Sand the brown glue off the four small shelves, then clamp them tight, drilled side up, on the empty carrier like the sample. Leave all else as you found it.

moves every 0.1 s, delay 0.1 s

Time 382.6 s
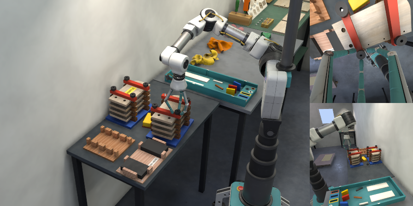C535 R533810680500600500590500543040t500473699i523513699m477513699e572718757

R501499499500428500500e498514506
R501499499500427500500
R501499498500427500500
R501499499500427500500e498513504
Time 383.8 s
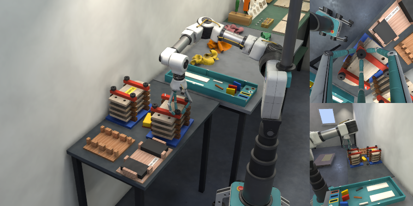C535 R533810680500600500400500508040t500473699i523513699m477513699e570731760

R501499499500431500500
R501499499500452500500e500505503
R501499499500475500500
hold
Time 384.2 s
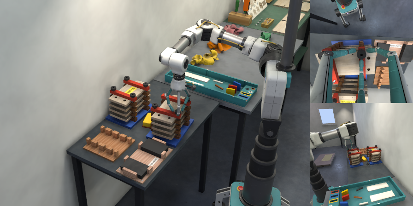C535 R533810680500600500420500440040t500473699i523513699m477513699e570732760

hold
hold
R500499499500502500500t500502500i498499500m502499500
R501499498500508500500t500508500i494496500m507496500
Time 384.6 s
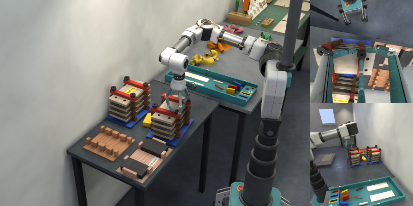C535 R533810680500600500422500437040t500473699i523513699m477513699e570732760

R501499498500528500500t500511500i490495500m510494500
R501499499501548500500t500502500i499500500m500499500
R501499499501563500500t500503498i493497497m506496497e501491498
R500500499500568500500t500511496i484492494m515490494
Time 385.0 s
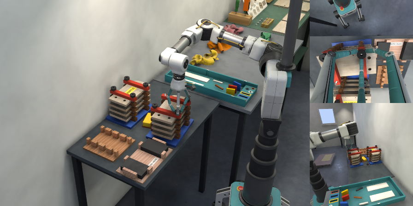C535 R533810680500600500405500470030t500479700i520510700m482511700e570731760

R500499499500570500500t500515495i478489492m520488492
R501499499500570500500t500510497i484494495m514491495
R501499499500570500500t500511497e502490499
R501499499500570500500i483494495
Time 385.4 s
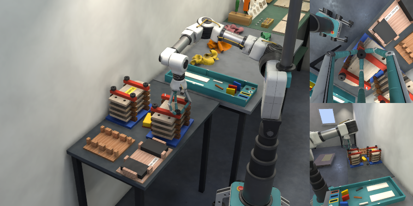C535 R533811680501600500414501550026t500481698i518508698m484510698e571728760

R500498499500570501500t500511496m514491494
R500499499501571500500t500513496i481493494m516490494
R500499499501571500500
R500499499500571500500t500515495i479492492m519488492e502489497
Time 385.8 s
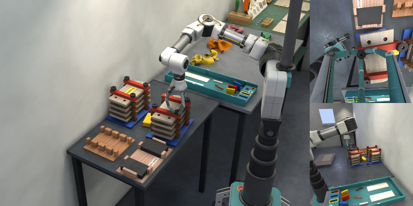C535 R533811680500600500480500598026t500480698i518508698m484509698e571725759

R501499499500570500500t500516495i478491492m521487492
R501498499500570500500
R501499499501570500500
R501498499501570500500e503486496
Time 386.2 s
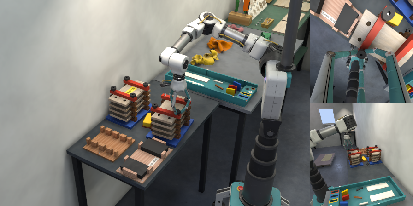C535 R533811680501600500560500580025t500481698i517508698m484509699e572720758

R501498500501570500500
R501499500500571500500
R501499500500571500500e504484495
R501499500500569500500
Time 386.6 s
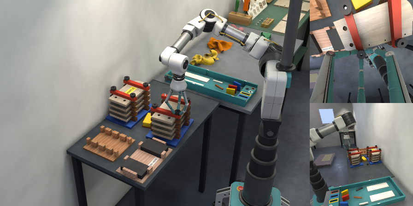C535 R533811680501600500600500508025t500481698i517508698m483509699e573715756

R501498499501560500500
R501498499501551500500
R501499499501544500500
R501499500500542500500
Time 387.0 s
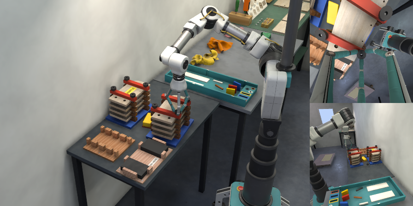C535 R533811680500600500581500442025t500481698i518508698m484510699e574710754

R501498500500541500500i477491492m521485491
R501499499500540500500
R502499499500540500500t500514495m520483490
R502499499501539500500i476493491e503488492
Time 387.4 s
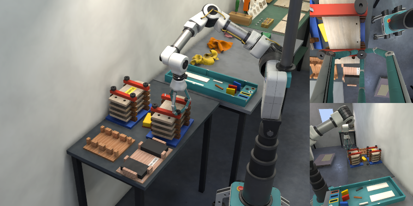C535 R532811680500600500545500410025t500482698i519507699m485511699e575707752

R502498499501532500500i475494491m518482491
R502498499500523500500
R502498499500517500500
R501499499500496500500i474495491m517481491
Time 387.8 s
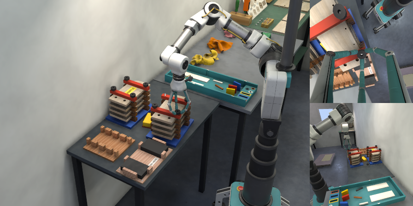C535 R532811680500600500510500401026t500481698i519507699m485511698e576704750

hold
hold
hold
hold
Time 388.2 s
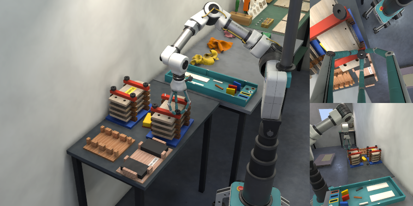C535 R532811680500600500516500401025t500482698i518508699m484510698e576705751

R501499499500512500500t500516495i472493490m520480490
R501499499500524500500t500518494i470492488m522479488
R501499499501532500500i469492488
R501499499501534500500m522478488
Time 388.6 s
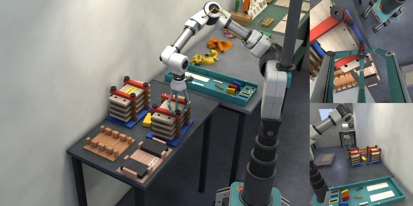C535 R532811680500600500500500400025t500482698i518508699m485511698e576703750

R502498499501535500500
R502498499500534501500i468494488m521477488
R502498499500524501500
R502499499500513500500i467495488m520475488
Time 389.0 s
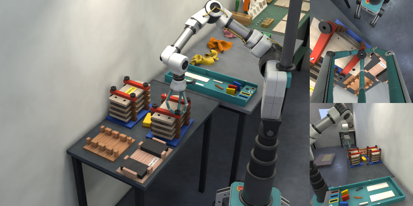C535 R532811680500600500462500408025t500482698i519507699m486512698e577700747

hold
R501499499500498500500i466496488m519474488
hold
hold
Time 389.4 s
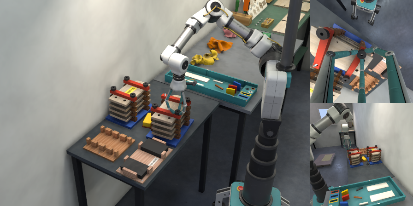C535 R532811680500600500458500409025t500482698i519507699m485511698e577700747

hold
Ri466497488m519473488
Rt500511497i481495494m514486494
Rt500502499i496500499m502497499
Rt500499500i501500500m499500500
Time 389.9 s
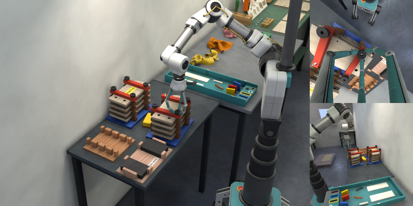C535 R532811680500600500459500409026t500481698i520507699m485512698e577700747

Rt500498500i500501500m498500500
Rt500498500i501502500m498500500
R501499498t500498500i501502500m498500500
Rt500494500i505505500m493502500
Rt500494501i504505500m492502500
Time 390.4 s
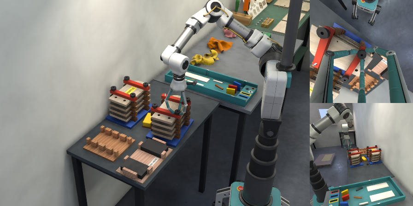C535 R533811680500600500458500409035t500477698i523510699m481514699e577700747

Rt500495501
Rt500497501m497500501
Ri500501501
R501498499
R501495499
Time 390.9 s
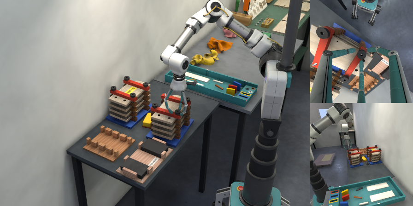C535 R533811680500600500458500409046t500471699i526514700m475515700e577700747

R500490501500499500500
R498486507500497500500i498499499m501499499
R494485519500494500500t500507498i489494497m510494497
R490486532500491500500t500500501i498499500m501499500
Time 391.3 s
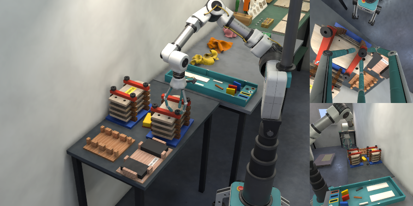C535 R532807683500600500461500408040t500473699i522512699m477513698e579699750

R486490545500488500500t500508499i490494498m510494498
R483493554501486500500t500498501i505503501m496502501
R481496560501485500500m497502501
R480497563501484500500e512523541
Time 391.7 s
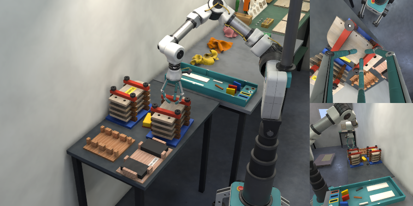C535 R526804700500600500476500403037t500474699i521512699m479512699e583702762

R479497565501483500500e513526541
R479497565500483500500
R480497563501484500500
R481497561501484500500
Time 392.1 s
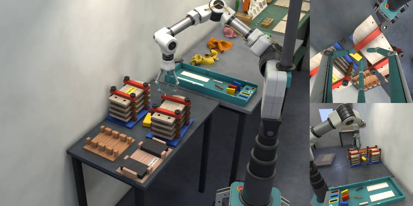C535 R518804723500600500496500400041t500473699i523513699m477513699e587710775

R481497560501484501500
R481501558501485501500
R484509550501487500500
R488519537501490500500e500525512
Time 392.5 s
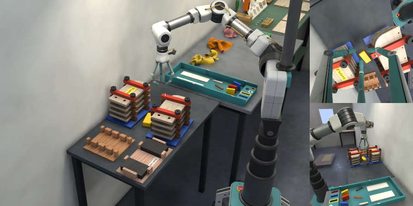C535 R511805744500600500514500401041t500473699i523513699m477513699e590716782

R493531522e497529510
R497540510e495528507
R499546503
R500550500
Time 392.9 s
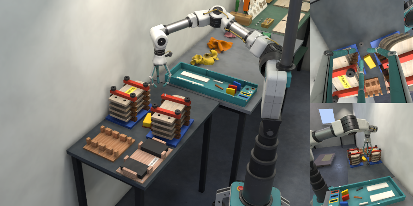C535 R508818750500600500519500402041t500473699i523513699m477513699e589725784

R501552498
R501551499
R501549499
R501545499
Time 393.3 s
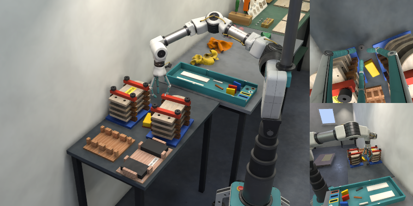C535 R508836750500600501519500402041t500473699i523513699m477513699e586734784

R501539498
R501530499
R501517499
hold
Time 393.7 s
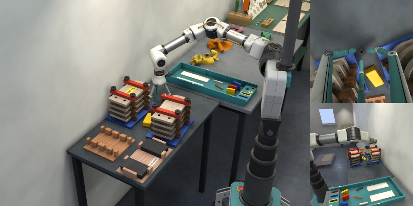C535 R508848750500600501519501402041t500473699i523513699m477513699e584740783

hold
hold
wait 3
R500502497500499500500
R499507497
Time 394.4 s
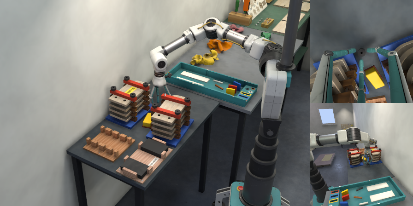C535 R508848750500600501519501402041t500473699i523513699m477513699e584740783

R499513496
R499516497500499500500t500502500i498499500m502499500
R500514498t500508500i494497500m507496500
R500510499t500511500i491495500m510494500
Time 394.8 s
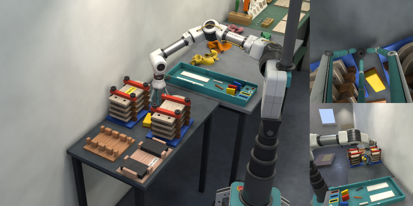C535 R508854749500600500520500402035t500476699i521512699m479512699e582743781

R501505499t500510500i491495500m509495500
Rt500502499i497498499m503498499
Rt500505497i491495496m508495496
R501501499t500509496i487493495m513493495
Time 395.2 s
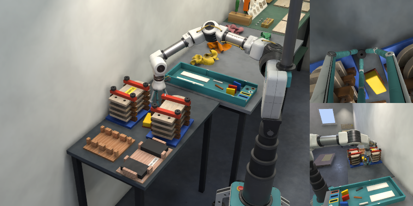C535 R508855749500600500520500402028t500480699i518511699m483510699e582744781

R501494499
R501484499i488493496m512494496e502490501
R501467498500499500500
R501451497500496500500
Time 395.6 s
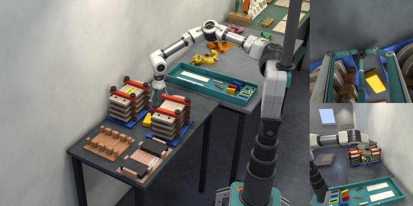C535 R508850749500600500521500402027t500480699i518510699m483510699e583741782

R502442495500486500500
R503440493500475500500t500505499i492495498m507496498
R504443489500460500500
R504446485500448500500
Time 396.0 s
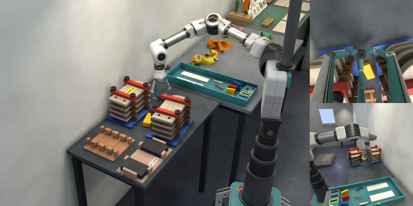C535 R508831747499600500546500411028t500480699i519510699m483510699e586732784

R505450484500440500500
R505451483500436499500t500507498i490495497m509495497e504482498
R505451483501435499500t500508497i488494496m510494496e502483496
R505450482501435500500t500509498i487493496m511493496e502484496
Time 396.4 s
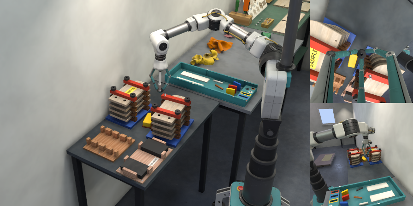C535 R510814742500600500594500465028t500480698i519511699m483510699e588725783

R505451482500435500500e502487497
R505451483500435500500t500508498e501487496
R505451483500435500500e500488495
R505452483500435500500e499489494
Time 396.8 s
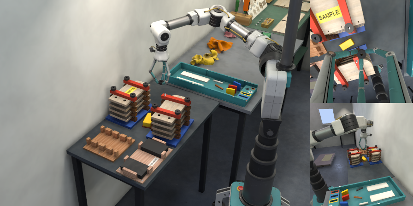C535 R511797736500600500591500542027t500480699i518511699m483509699e588720782

R505452483500434500500e499488493
R505451483500435500500
R506453483501437500500
R505457484501439500500
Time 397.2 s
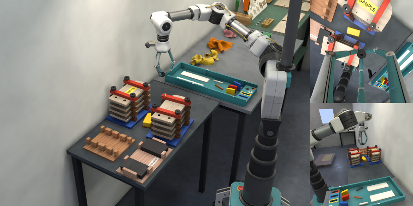C535 R513780731499600500535500593027t500480699i518511699m483509699e588715779

R504470486501439500500
R504485488500438499500e496501496
R503508492500437499500e496510501
R502527496500436499500e496517505
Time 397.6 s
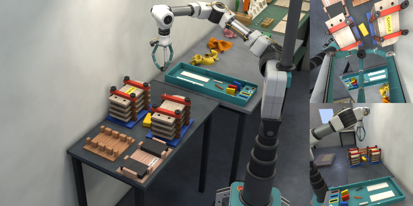C535 R514774727500600500463500593027t500480699i518511699m483509699e587714777

R501541498500435500500
R500547499500435500500i488492495m512494496
R501549499500435500500
R501548498500436500500
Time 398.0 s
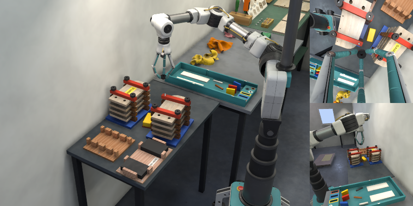C535 R514790727500600500408500540027t500480699i518510699m483510699e585724780

R501541498500444500500
R501533499500455501500
R501520499500472501500
R501509499500486500500t500507498i489495497m509495497
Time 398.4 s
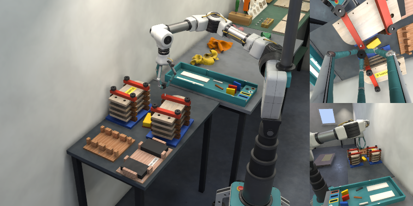C535 R514802727500600500401500484027t500480699i518510698m483510699e585731782

R501502498t500505499i492496498m507496498
hold
R501499498
Ri491495497
hold
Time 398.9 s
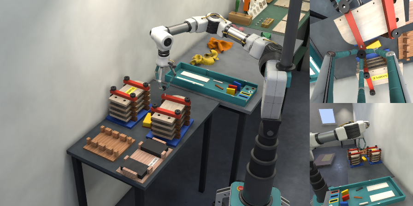C535 R514803727500600500402500480028t500480699i519510699m483510699e584732781

hold
hold
R504501495500494500500e501500501
R507503492500489500500e501500501
R509505491500487500500
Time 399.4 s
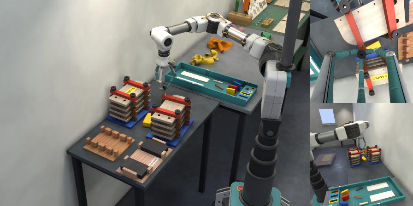C535 R515804726500600500403500474028t500480699i518510699m483510699e584732781

R508506492500488500500
R506507494500492500500
R503507496
R501507498
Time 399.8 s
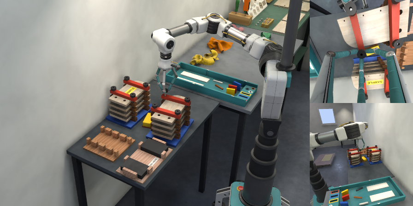C535 R517806724500600500407500464028t500480699i518510699m483510699e584733782

R501507498
R501507499
R501506499
R501504499
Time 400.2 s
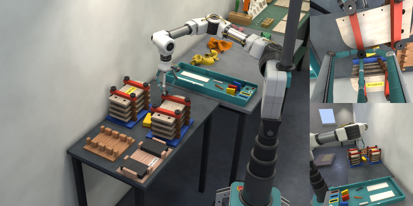C535 R517809724500600500407500464028t500480699i518510699m483510699e584734782

hold
Rt500507498i490494497m508495497
Rt500508498i489494497m510494497
Rt500509497i487493496m511493496
R501501499500502500500t500511497i485491495m514492495
R501501499500515500500t500513496i481489493m517490494
R501500499500531500500t500514496m518489494
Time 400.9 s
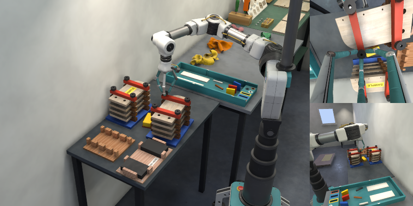C535 R517809724500600500406500465027t500481699i518510699m484510699e584734782

R501500499500549500500
R501500499500562500500i480490493e502496501
R501500499500569500500
R501500499500571500500
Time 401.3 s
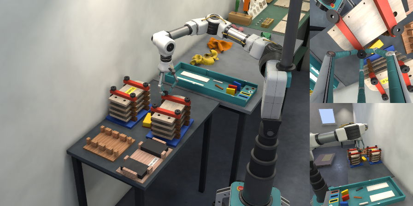C535 R517809724500600500403500522026t500481699i518509698m485510699e584733782

R501500499500571500500m516488493
R501500499500571500500e501495500
R501500499500572500500
R501500499500572500500
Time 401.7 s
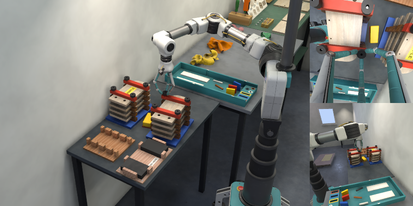C535 R517809724500600500452500588026t500480699i518509698m484510699e585731782

R501501499500572500500i479492493e501494499
R501500499500571500500
R501500499500571500500
R501500499500571500500
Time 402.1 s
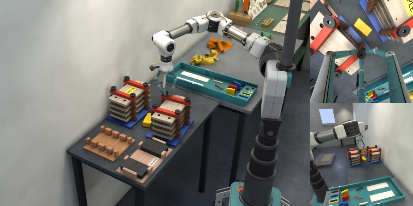C535 R517810723500600500536500593026t500481699i518509698m484509699e585729781

R501500499500571500500e501493499
R501500499500571500500
R501500499500571500500
R501500499500572500500
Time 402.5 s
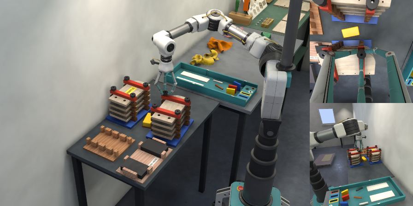C535 R517810723499600500594501535026t500480699i517510698m484509699e585726781

R501500499500572500500e501492498
R501500499500571499500
R501500499500571499500
R501500499500571500500
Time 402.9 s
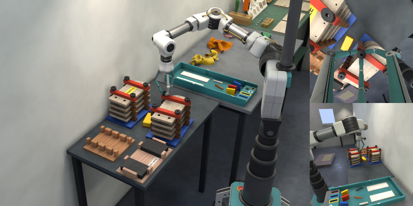C535 R517810723500600500588500452026t500481699i517510698m483509699e585723779

R501500499500571500500i481490493m517488493e501491497
R501500499500571500500
R501500499500571500500
R501500499500571500500
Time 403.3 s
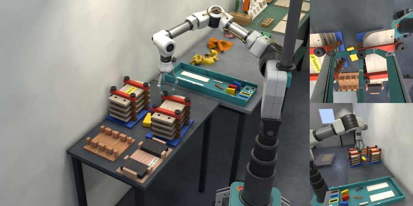C535 R517810724500600500521500402026t500481699i517510698m483509699e585719778

R501500499500571500500e501490496
R501500499500568500500
R501499499500548500500
hold
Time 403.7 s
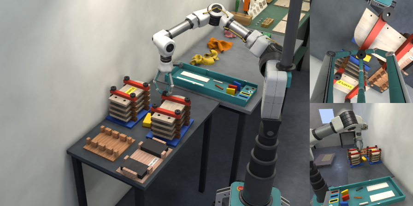C535 R517810724500600500443500418026t500481699i517510698m483509699e586716776

Rt500511497i485492495m515490495
R501500499500502500500t500513496i483490493m517489494
Rt500514496i481490493m518488493
hold
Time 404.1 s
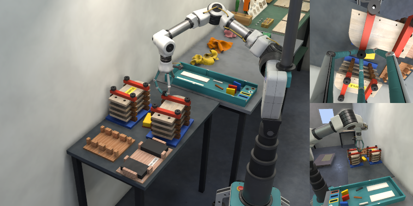C535 R517810724500600500432500426026t500481699i517510698m483509699e586715776

Rt500510497i486492495m514491495
R501500499500497500500t500503499i495497499m505497499
R501500499500491500500t500499500i501500500m499500500
R501500499500471500500t500499500i501501500m499501500
